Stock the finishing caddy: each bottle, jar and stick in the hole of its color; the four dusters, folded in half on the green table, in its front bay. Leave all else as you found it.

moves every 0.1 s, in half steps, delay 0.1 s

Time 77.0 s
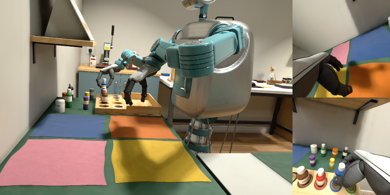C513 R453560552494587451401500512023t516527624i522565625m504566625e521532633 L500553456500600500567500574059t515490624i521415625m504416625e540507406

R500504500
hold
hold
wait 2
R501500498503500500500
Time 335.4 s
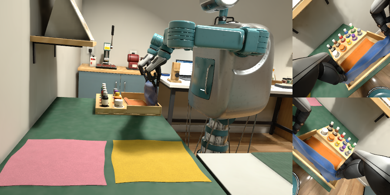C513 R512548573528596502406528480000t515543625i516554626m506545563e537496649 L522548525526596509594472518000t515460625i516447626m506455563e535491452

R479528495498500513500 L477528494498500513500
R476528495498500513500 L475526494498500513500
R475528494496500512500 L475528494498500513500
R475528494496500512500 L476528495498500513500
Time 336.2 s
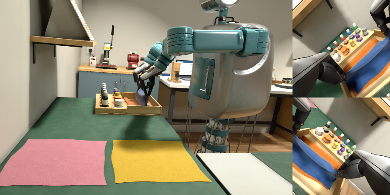C513 R502560571511599499403510479000t515543626i516554626m506545563e537502648 L512560523509599506598490519000t515460625i516447626m506455563e535496453

R479522495497502510500 L479522495499500509500
R479520495499500509500 L479520495499500509500
R480520498499500509500 L479520495499500509500
R481520496497500508500 L481520496499500509500
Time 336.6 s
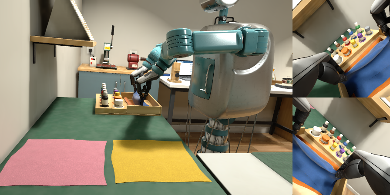C513 R497565570503600498402503480000t515542626i516554626m506545563e537505647 L507565522502600504598497520000t515460625i516447626m506455563e535498454

R479520495497500508500 L479520495499500509500
R479522495499500509500 L479520495499500509500
R481522496499500509500 L479520495499500509500
R481520496499500509500 L481520496499500509500
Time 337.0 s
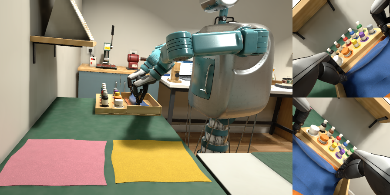C513 R492569569498600496402497480000t515542626i516554626m506545563e536508646 L502570521496600503598504520000t515460625i516447626m506455563e535501454

R479520495499500509500 L481522496499498509500
R479520495499500509500 L481522496499498509500e499506509
R480520498499502509500 L481520496499500509500e499504509
R482516497497502508500 L482514497e501508506
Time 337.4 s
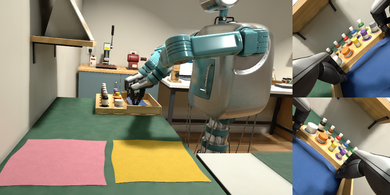C513 R488574568491600495402491480000t515542626i516554626m506545563e535511644 L498574520489599502597510521000t515460625i516447626m506455563e535503456

R488512496498500506500 L487512498499500504500
L494506498
hold
hold
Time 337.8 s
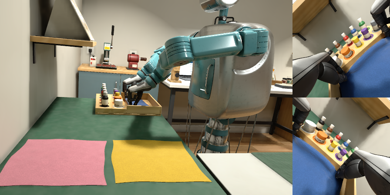C513 R485576567487599494403486480000t515542626i516553626m506545563e535513643 L495577519486599501597514520000t515460625i516447626m506455563e535505457

R500500500
Lt502478491i504524490
Rt501517493i503482492m500499503 Lt501483494i503518493m500500502
R502498501t501508497i502490497m500499506 L502498501t500492497i501508497m500501507
R503496500t498496498i498502499m500498508 Lt498504499i497494500m500501507
R503496500t496499498i495500499m500499508 L502498501t497498499i495498500m500500506
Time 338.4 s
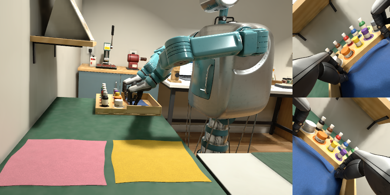C513 R485576567487599494403486480000t518541626i521553627m506544566e535512643 L495576519486599501597514520000t518462625i521448626m506456566e535504457

R502498501t498495498i496509500m500500506 L503498500t499504499i497495498m500500506
R502498501t500501499i498504499 L503498500t500502500i499498499m500500504
R502498501t500496499i497511498 L502496501t500508500i499492500
R502496501t501500500i500502498 L503496502500500497500t500503500i499496500
